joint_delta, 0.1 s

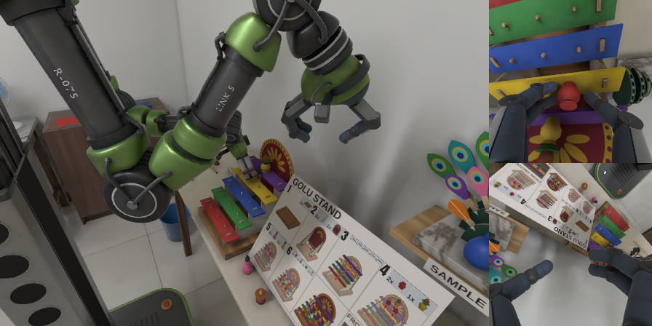R joints 28 9 138 2 -103 -152, 461 -370 471, 25 23 -94, -67 74 0, 46, tips 0 -32 129, 12 31 130, -12 31 130. L joints -39 8 84 -44 -93 -61, 514 -5 183, 33 -9 -94, 26 97 0, 40, tips 0 29 145, 12 -28 146, -12 -28 146. Torso joints 817. Base. Camera 144 -664 666, 41 76 -51, 88 -48 -1

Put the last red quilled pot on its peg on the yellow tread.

R500500500500500500501t500500500i500500500m500500500 L500499515499490490501t500500500i500499500m500500500 B500500500
